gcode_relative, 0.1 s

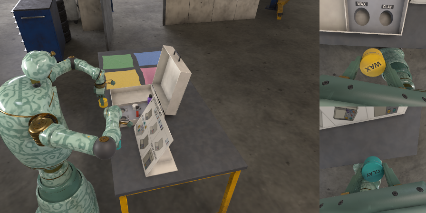R 383 -193 171, -1 0 -100, -9 -100 0, 48. L 401 217 174, 1 0 -100, -33 -94 0, 57. Base. Camera 220 -1147 1160, 32 72 -61, 92 -40 1

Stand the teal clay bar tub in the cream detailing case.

T1 G91 G1 X0.0 Y0.0 Z0.0 A0.0 B0.0 C0.0 S42.6
T2 G91 G1 X0.0 Y0.0 Z0.0 A0.0 B0.0 C0.0 S51.2
M100 (base) 9.8 29.4 -0.8
